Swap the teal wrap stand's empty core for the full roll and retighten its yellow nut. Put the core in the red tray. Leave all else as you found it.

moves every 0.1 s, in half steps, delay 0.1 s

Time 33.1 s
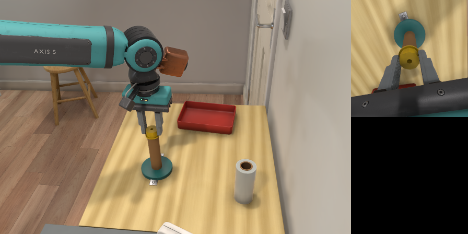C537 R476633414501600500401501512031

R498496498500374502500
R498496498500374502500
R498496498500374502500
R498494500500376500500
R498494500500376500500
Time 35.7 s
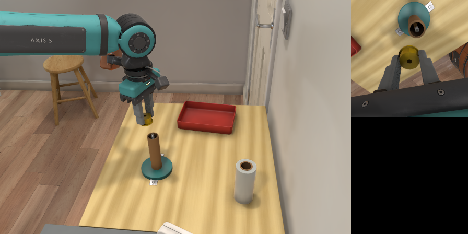C537 R471630425500600500443499418031

R480532539502546498500
R478532538502546500500
R478534538500546500500
R478536536500546500500
R481538533500546500500
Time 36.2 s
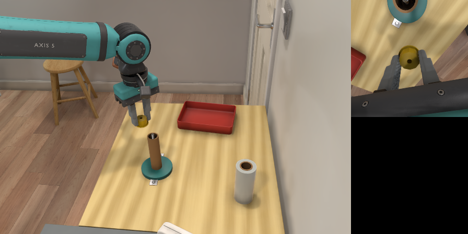C537 R467638434500600500417500444031

R484538531502546498500
R485540526502546498500
R486542520500546500500
R491544515500546500500
R493546513500546500500
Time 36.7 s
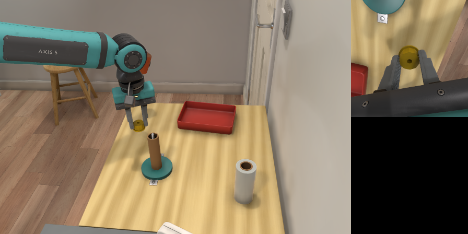C537 R463648440500600500403500477031

R495546507500546500500
R495546503500544500500
R498538500500538498500
R498532498500530498500
R498526498
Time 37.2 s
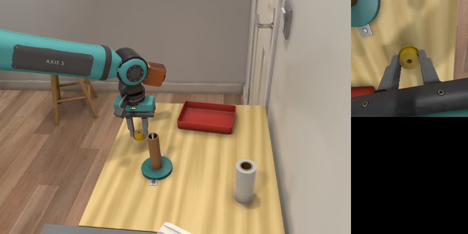C537 R462659442500600500401500512031

R498522498
R498514498500502500500
hold
hold
hold
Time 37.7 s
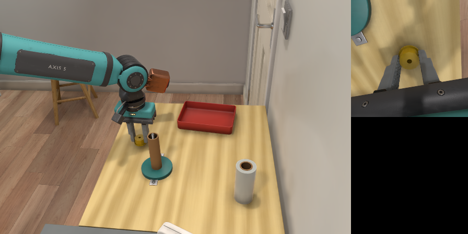C537 R462663442500600500402500520031

R498498498
hold
hold
hold
R498496498
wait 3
R498498500500500500518
hold
hold
R500496498
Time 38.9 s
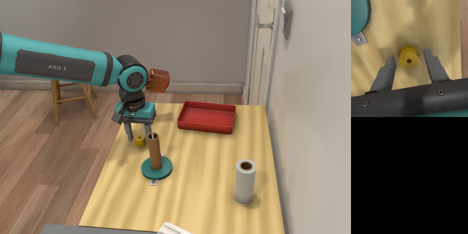C537 R462663442500600500402500520049

hold
hold
R498498498
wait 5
R498496498
hold
hold
hold
R500476498502502500510
R500452498502504498500
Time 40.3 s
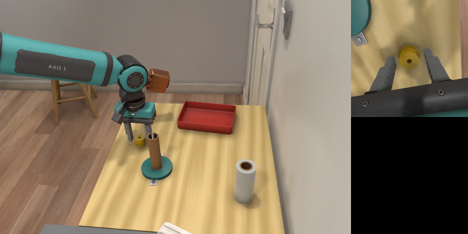C537 R462663442500600500402500520049

R502416500507514493500
R502392500512522490500
R502374498515528487500
R503370495515528487500
R504370491515530485500
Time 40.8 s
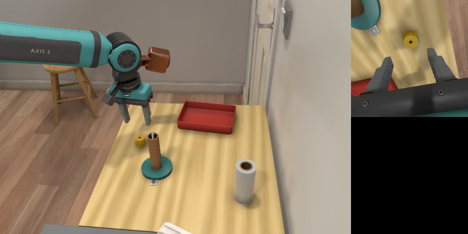C537 R463642442507600507406504534059

R505374483515532485500
R509384473517534485500
R511396465518534483500
R513416456518536483500
R512434449518536483500
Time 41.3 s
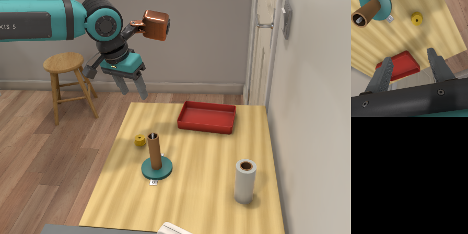C537 R465617438521596516418508557059

R514460440520536484500
R516484432520536484500
R516516430518536483500
R516546430518536483500
R514578438516534483500
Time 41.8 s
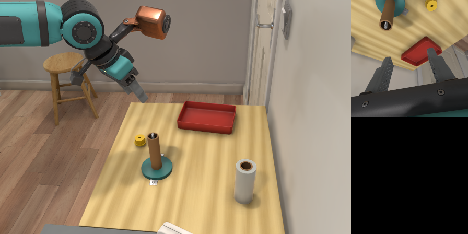C537 R469612424538590521439507579059

R513600447515532485500
R516610460515532485500
R524612472515532485500
R533598488513526488500
R538580502508520491500
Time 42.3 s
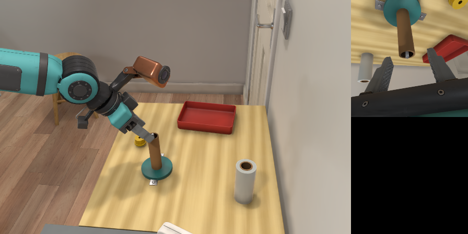C537 R473635414554582521462502592059

R537560507505512495500
R531546510
R519526506
hold
hold
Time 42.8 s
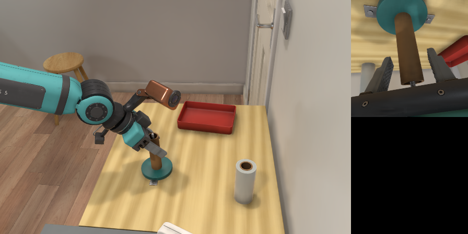C537 R481647416557580520468500595059

R498496500500500500468
hold
hold
hold
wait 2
R498474500
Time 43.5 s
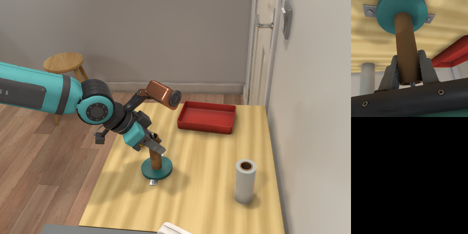C537 R481647416557580519468500595030

R498448500
R498412500
R498388498
R498374498
R500372500
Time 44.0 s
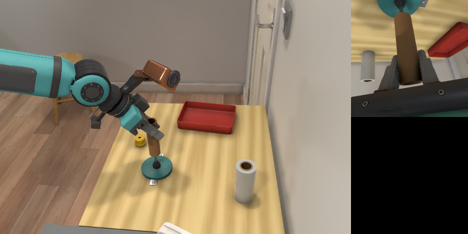C537 R481632416557580519468500595030

R506386509500498498500
R516408522500494498500
R533448547500494500500
R551484569500494500500
R564514588500494500500
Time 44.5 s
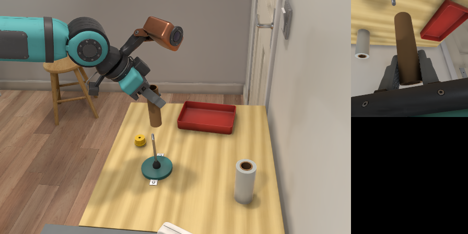C537 R484612421557580521466500594030

R569530595500492500500
R570534598500492498500
R572536598500494498500
R572536598500494498500
R572536598500494500500
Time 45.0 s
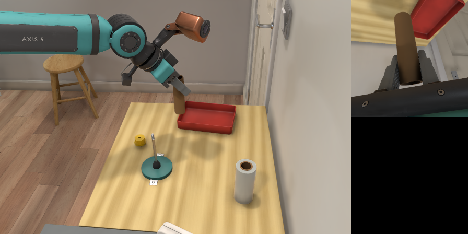C537 R500619443556580523461500592030

R570536598502492500500
R569538595502492498500
R563552584502492498500
R553564572500494498500
R534566545
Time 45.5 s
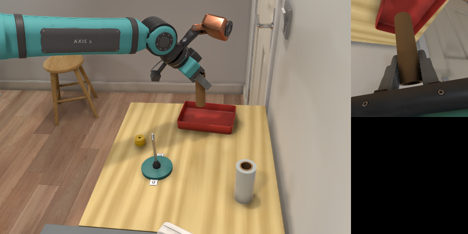C537 R516629464554580527456500590030

R516554524500496498500
R503530505
hold
R498500498502500500500
hold
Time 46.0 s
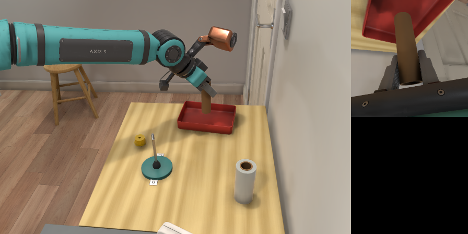C537 R519639469554579528454501589030

hold
R498514498
R498532500
R498546500
R498544500
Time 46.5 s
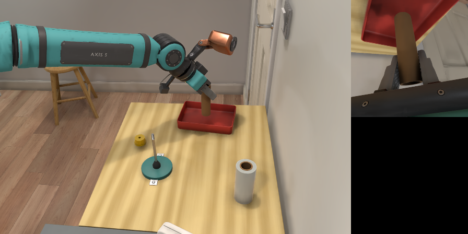C537 R519643469554579528454500589030

R498534498
R498522498
R498510498
hold
R498502498
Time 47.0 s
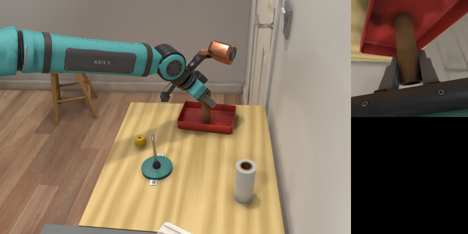C537 R519649469554579528454500589030

hold
hold
R498496498
hold
hold
hold
R498496498500500500531
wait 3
